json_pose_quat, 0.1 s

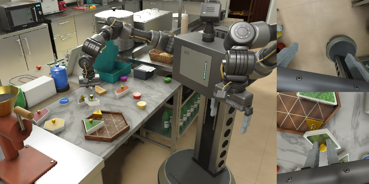R 618 -281 136, 1 0 -100, 94 -34 1, 17. L 420 440 313, 0 0 -100, 0 -100 0, 110. Base. Camera 1021 830 789, -47 -74 -48, -84 55 -2
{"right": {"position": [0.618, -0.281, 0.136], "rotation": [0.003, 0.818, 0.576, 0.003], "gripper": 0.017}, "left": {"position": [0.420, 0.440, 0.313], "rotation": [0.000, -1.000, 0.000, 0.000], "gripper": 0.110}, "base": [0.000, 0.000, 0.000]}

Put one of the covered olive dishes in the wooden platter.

{"right": {"position": [0.578, -0.238, 0.139], "rotation": [-0.003, 0.855, 0.519, 0.002], "gripper": 0.000}, "left": {"position": [0.420, 0.441, 0.313]}}
